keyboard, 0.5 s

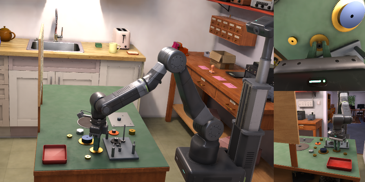R -110 774 1435, 0 100 0, 16 0 99, 16. Base. Camera 798, 3 32 95, 99 -10 0

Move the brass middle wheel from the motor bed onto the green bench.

> f5 s1 z16
